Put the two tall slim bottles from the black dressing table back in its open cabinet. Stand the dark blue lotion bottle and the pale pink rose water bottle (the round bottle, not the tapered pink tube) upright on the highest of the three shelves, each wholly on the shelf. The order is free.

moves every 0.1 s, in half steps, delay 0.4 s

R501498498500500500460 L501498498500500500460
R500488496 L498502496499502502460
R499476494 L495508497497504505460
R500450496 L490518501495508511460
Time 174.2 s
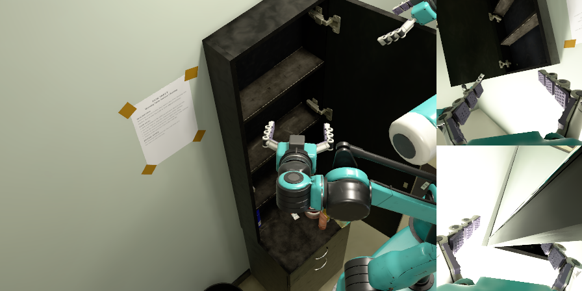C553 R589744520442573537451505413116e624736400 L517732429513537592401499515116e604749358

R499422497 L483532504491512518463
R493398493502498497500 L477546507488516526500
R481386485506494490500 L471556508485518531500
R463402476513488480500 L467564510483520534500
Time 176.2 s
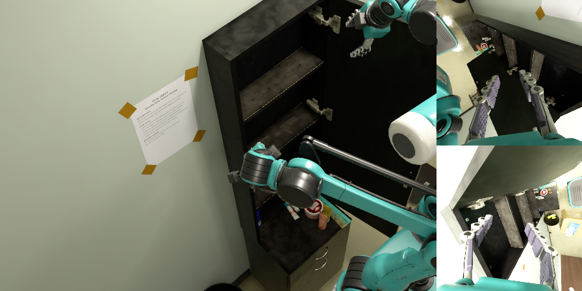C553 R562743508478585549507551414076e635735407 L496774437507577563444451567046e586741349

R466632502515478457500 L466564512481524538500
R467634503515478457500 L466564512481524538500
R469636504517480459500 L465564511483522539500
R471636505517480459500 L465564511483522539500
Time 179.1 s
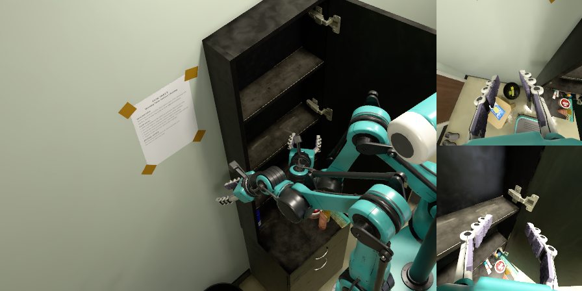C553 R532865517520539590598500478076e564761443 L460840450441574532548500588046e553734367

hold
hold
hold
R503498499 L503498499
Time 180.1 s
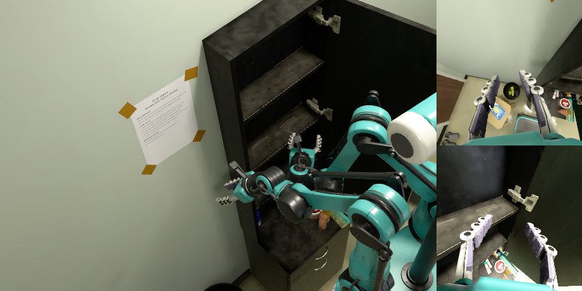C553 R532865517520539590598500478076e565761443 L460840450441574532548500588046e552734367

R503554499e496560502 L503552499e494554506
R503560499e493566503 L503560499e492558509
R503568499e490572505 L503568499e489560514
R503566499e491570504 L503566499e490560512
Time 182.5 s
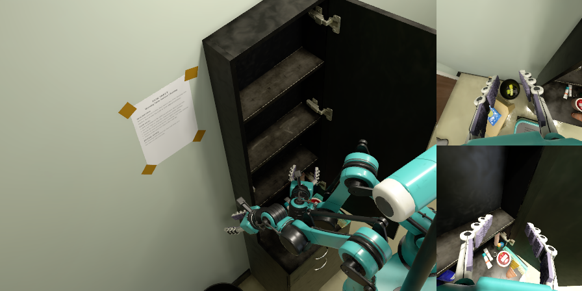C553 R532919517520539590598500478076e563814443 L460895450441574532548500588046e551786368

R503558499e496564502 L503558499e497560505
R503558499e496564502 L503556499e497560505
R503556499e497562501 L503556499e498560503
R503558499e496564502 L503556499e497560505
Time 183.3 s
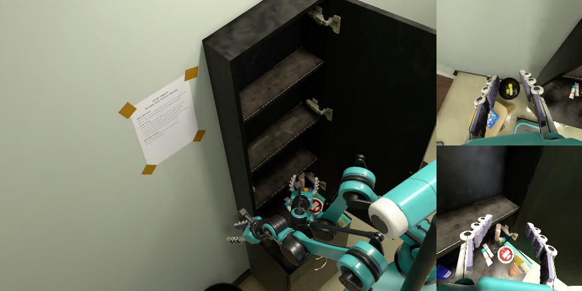C553 R533938517520539590598500478076e564833443 L460914450441574532548500588046e551805368

R501558498e496564502 L501556498e497560505
R501558498e496564502 L501558498e497560505
R502556501e497564501 L503556499e498560503
R502552501e502558501 L503550499e501560498
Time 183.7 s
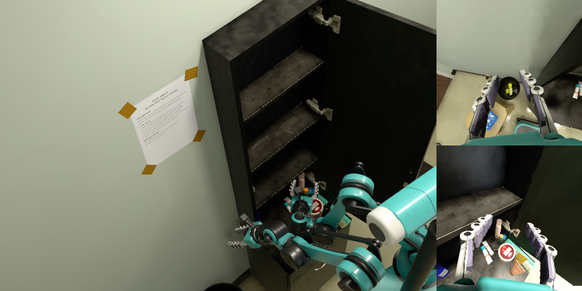C553 R533949517520539590598500478076e564845443 L460925450441574532548500588046e552817368

R503544499e506554499 L503544499e506558494
R503536499e503544499 L503534499e502548497
R503526499e500534500 L503526499e500536500
R503518499 L503516499
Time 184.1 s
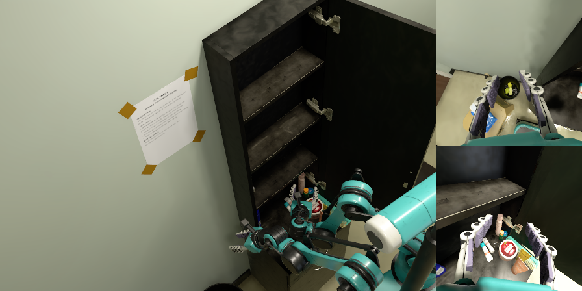C553 R532957517520539590598500478076e564852443 L460933450441574532548500588046e551824368

hold
hold
L503500499
hold
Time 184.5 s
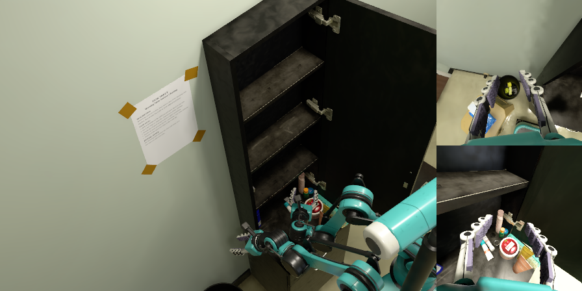C553 R533964517520539590598500478076e565860443 L460939450441574532548500588046e553833367

hold
hold
R501504498e497510501 L503502499e497506505
R501516498e497522501 L503516499e497520505
R501534498e497540501 L503534499e497538505
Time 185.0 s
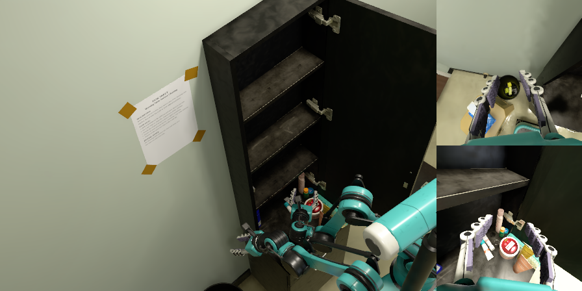C553 R533964517520539590598500478076e565860443 L460940450441574532548500588046e552834367

R502550501e496556502 L501550498e494552506
R502560501e493566503 L500560500e493560507
R502560501e496566502 L501558498e497562505
R503548499e499556502 L503548499e499554502
R503530499 L503528499
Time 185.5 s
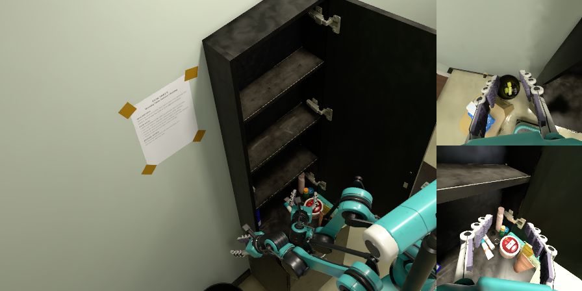C553 R533968517520539590598500478076e565863443 L460943450441574532548500588046e552836367

hold
hold
hold
hold
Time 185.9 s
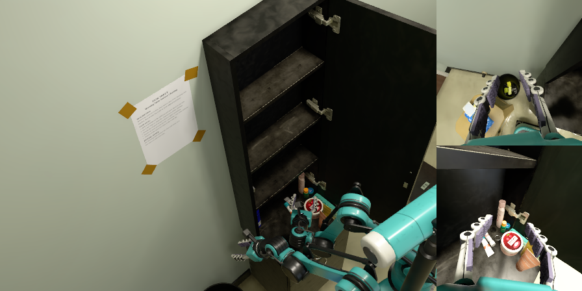C553 R532977517520539590598500478076e565872443 L460952450441574532548500588046e552845367

hold
R501500510500500500470
R500504526503500499500
R499512554
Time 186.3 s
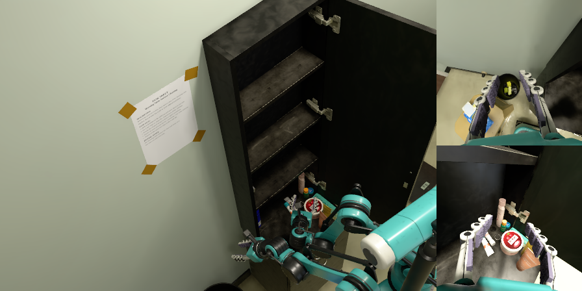C553 R533978517520539590598500478076e565874443 L460953450441574532548500588046e553848367

R496520581506500499500
R495528606506500499500
R496532623507500500500
R498534627507500500500
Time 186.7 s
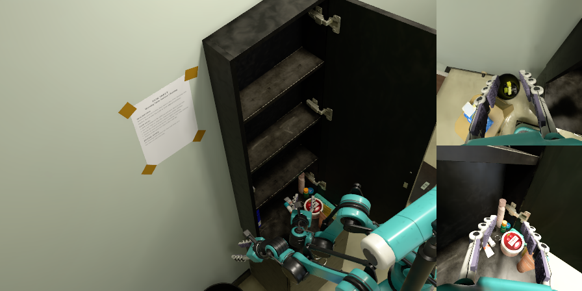C553 R532979520520539590598500478046e564876445 L460953450441574532548500588046e553848367

R502532620
R507528601
R512520581503500499500
R513514558
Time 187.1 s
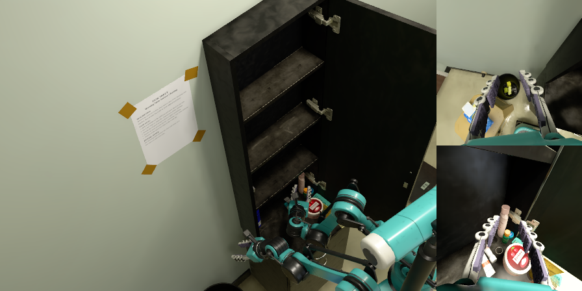C553 R531984538521536591597500478046e562883455 L460954450441574532548500588046e553848367

R510510540
R507504523
hold
R502498504
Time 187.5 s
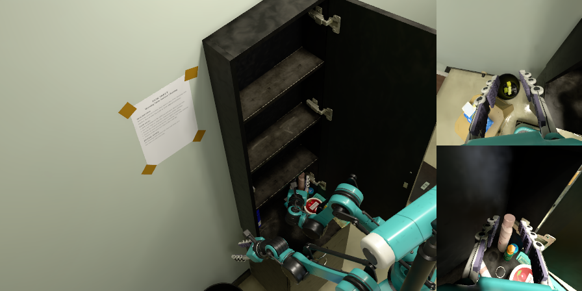C553 R532988553521534592597500477046e562889464 L460954450441574532548500588046e553848367

hold
hold
hold
R501498498500500500474
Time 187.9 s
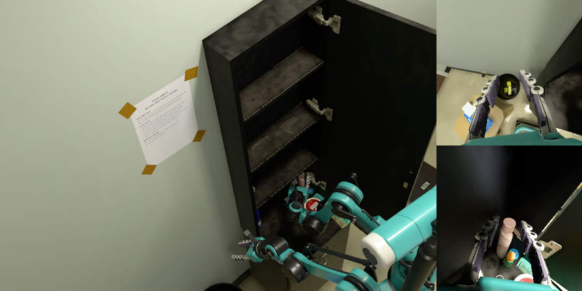C553 R533989556521534592597500478046e563891465 L460954450441574532548500588046e553848367

hold
hold
hold
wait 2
R503494499500500500491
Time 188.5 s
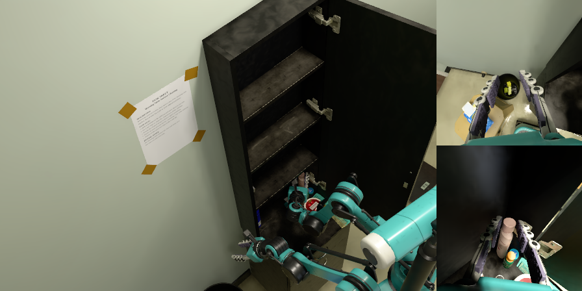C553 R533990556521534592597500478027e563891465 L460954450441574532548500588046e553848367

R501484498
R498470496499500502500
R489456488
R477450473
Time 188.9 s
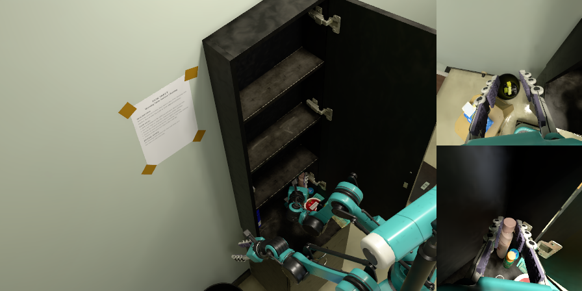C553 R533990556521534592597500478026e563891465 L460954450441574532548500588046e553848367

R462454445
R449460416
R462458388
R482452372
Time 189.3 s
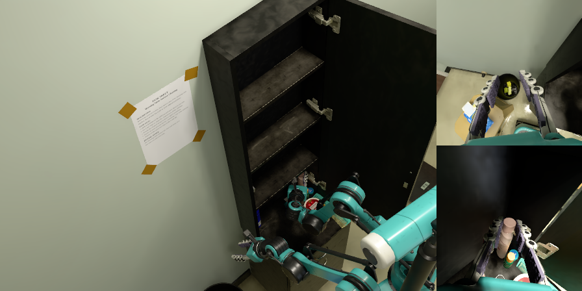C553 R532985555521535591597500478026e564888464 L460954450441574532548500588046e553848367

R501446363
R512442361
R516440359500500500500
R518434364500498500500
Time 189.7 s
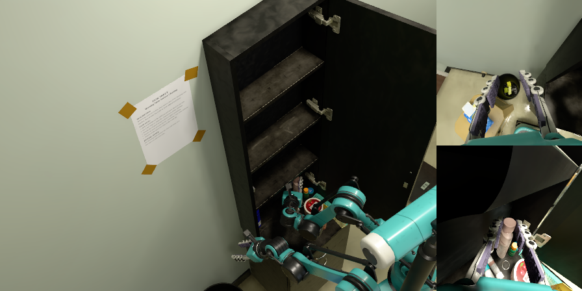C553 R525979542521535592597500478026e563883456 L460954450441574532548500588046e553848367

R520416382500490500500
R521394407501482498500
R524374444501472498500
R525360476503464499500 L504496500
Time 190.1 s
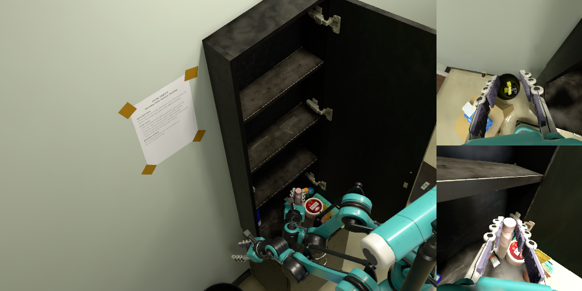C553 R526971520520535592598500478026e566874443 L460954450441574532548500588046e553848367

R524352499502460501500 L508500505
R525348509502458501500 L516504512
R523348512503458499500 L524508522499498502500
R520346513504460500500 L530514531
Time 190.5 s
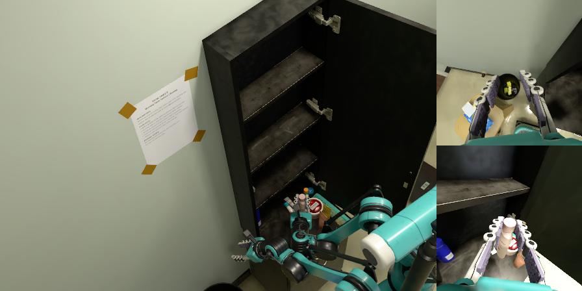C553 R529954506511535593599500488026e579861432 L460954450441574532548500588046e552848367

R518346516504464500500 L541520543501496503500
R515346517504468500500 L552526552501496503500
R515346517503470502500 L565534565501494503500
R514344516503470502500 L573538575502494501500
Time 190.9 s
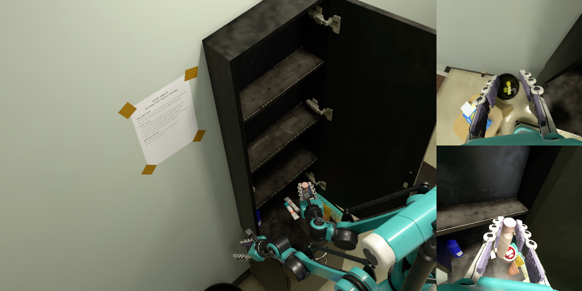C553 R532931507491536593599500510026e611849424 L462955452441574532548500588046e552848368

R513344517503472502500 L577542580502494501500
R513342517504474500500 L581542582502494501500
R512342519504476500500 L581544582502494504500
R512342519503478502500 L581544582502492504500
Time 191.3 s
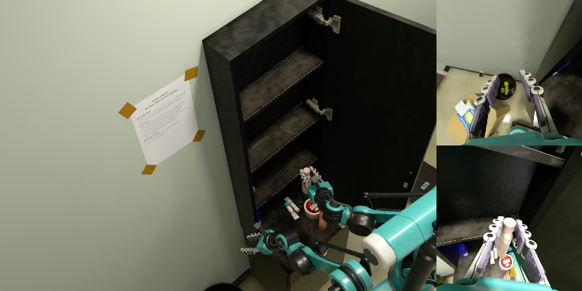C553 R534905510473536589596500529026e644850412 L472961462438573530545501589046e548849377

R512344519503478502500 L581544582
R512344519503478502500 L581544582502492501500
R510342518503478502500 L581542582502494501500
R510342518503478502500 L580544579502494501500
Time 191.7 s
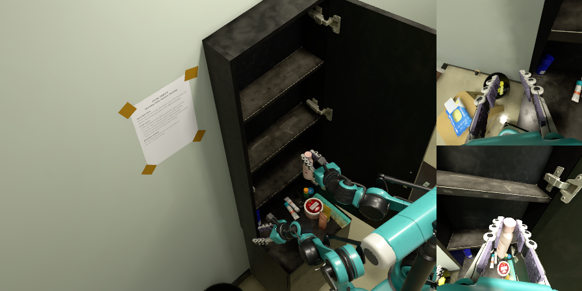C553 R536884512462536585591500541026e652853405 L483967474436571529542501591046e546851388

R510344518503478502500 L575540576501494503500
R510348518503480502500 L569538570501494503500
R509364515503482502500 L560532559
R508382514505484503500 L550526548502496501500
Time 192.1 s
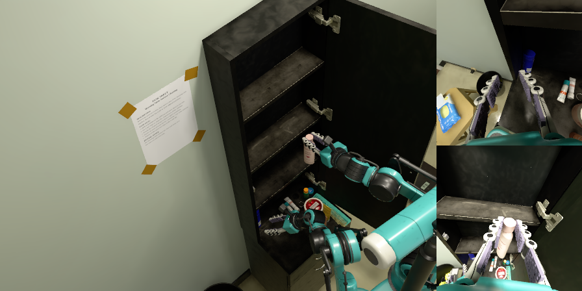C553 R537861515452536580586500552026e652855400 L495974487434570527538501592046e548857404

R505410510503488502500 L537518535
R503436507503492502500 L525510523
R501460503 L513504513
hold
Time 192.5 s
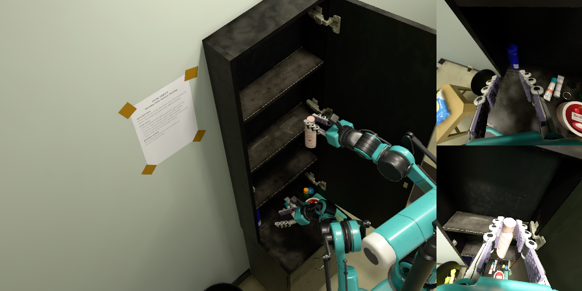C553 R538839518443536574579500561026e645852400 L506981498432569525535501594046e552864416

hold
hold
R500496496
hold
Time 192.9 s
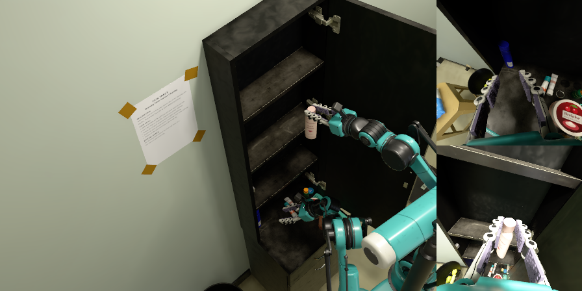C553 R539829519439534572576500564026e640851403 L510983502431568524534501594046e555868420

hold
hold
R499498494 L499496497
R497498493 L500494496
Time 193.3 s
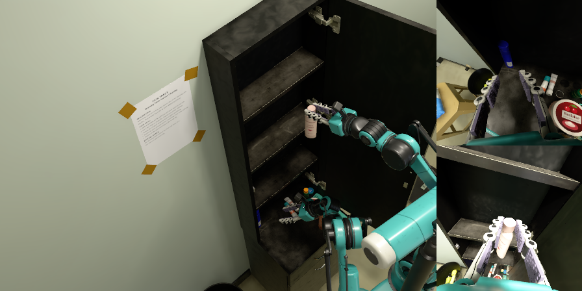C553 R539828519439534572576500564026e640851403 L510983503431568525534501594046e555868421

hold
hold
hold
R500496496
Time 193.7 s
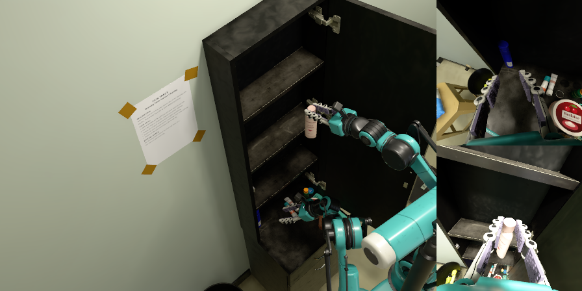C553 R539829519439534572576500564026e640851403 L510983503431568525534501594046e555868420

hold
hold
L497498501501496503496
L493502503502492504500
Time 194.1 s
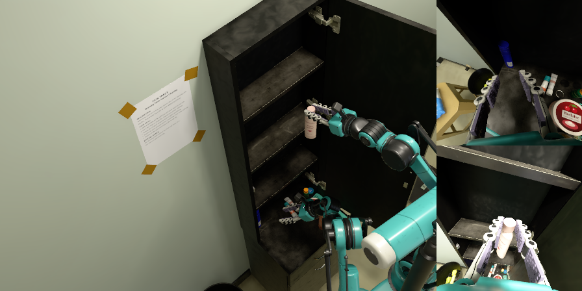C553 R539829519439534572576500564026e640851403 L510983502431568525534501594046e555868420

L489508507502484508500
L484512511502476511500
L479518518502468515500
L474522522503464518500
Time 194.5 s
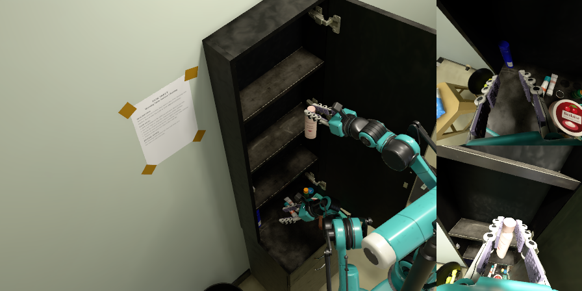C553 R539829519439534572576500564026e640851403 L510983502431568524533501594042e555868420

L472524522503460521500
L469526523503458521500
L461530525503458521500
L448536529503462518500
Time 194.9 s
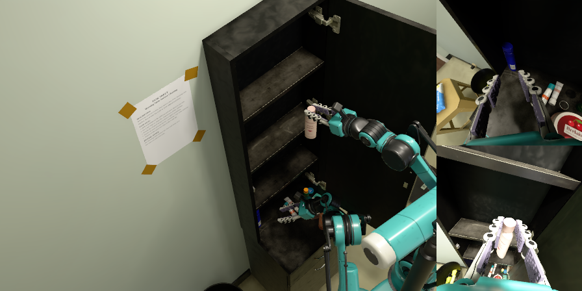C553 R539829519439534572577500564026e640851403 L507985505424563515521501598042e555873426

L429542530502472515500
L412546530
L409544520
L416538513
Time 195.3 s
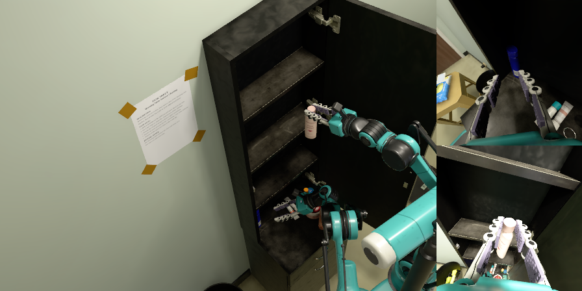C553 R539829519439534572577500564026e640851403 L501991509415553496496501600042e555890439

L433528505
L451520499
L462516497
L467512496
